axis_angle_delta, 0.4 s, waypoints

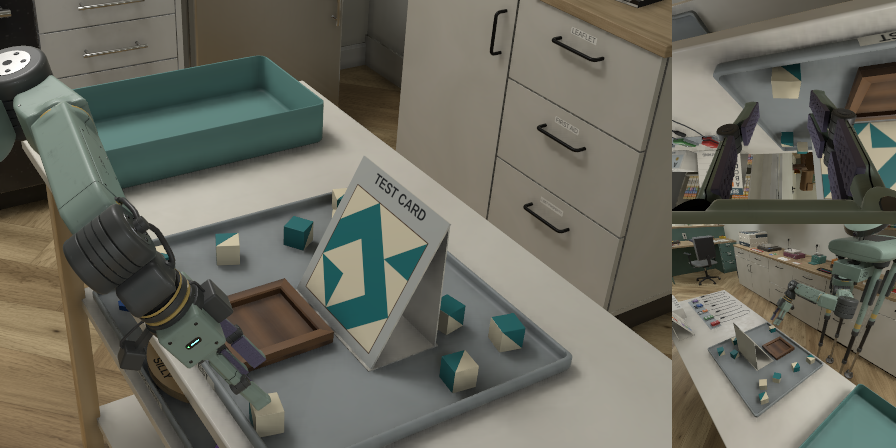R 651 -159 89, 56 -9 -82, 15 99 -1, 52. Base. Camera 334 -933 828, 40 74 -53, 89 -46 4

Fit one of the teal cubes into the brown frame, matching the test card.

position: 0.8 0.1 -4.2; rotation: 0.52 0.86 -0.02 0.4; gripper: 1.2
